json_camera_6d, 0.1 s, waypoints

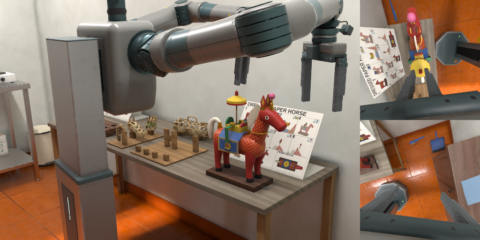R 395 -51 1111, 4 96 26, 30 24 -92, 128. L 246 -156 1607, -5 94 33, -74 19 -65, 28. Base. Camera 1427, -4 -96 -26
{"right": {"position": [0.395, -0.051, 1.111], "rotation": [0.952, -0.113, 0.285, 0.305, 0.238, -0.922], "gripper": 0.128}, "left": {"position": [0.246, -0.156, 1.607], "rotation": [0.671, 0.279, -0.687, -0.740, 0.188, -0.646], "gripper": 0.028}, "base": [0.000, 0.000, 0.000]}

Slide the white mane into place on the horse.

{"right": {"position": [0.395, -0.051, 1.112], "rotation": [0.947, -0.118, 0.299, 0.319, 0.236, -0.918], "gripper": 0.128}, "left": {"position": [0.282, -0.126, 1.575], "rotation": [0.672, 0.273, -0.689, -0.739, 0.196, -0.644], "gripper": 0.024}, "base": [0.000, -0.001, 0.000]}
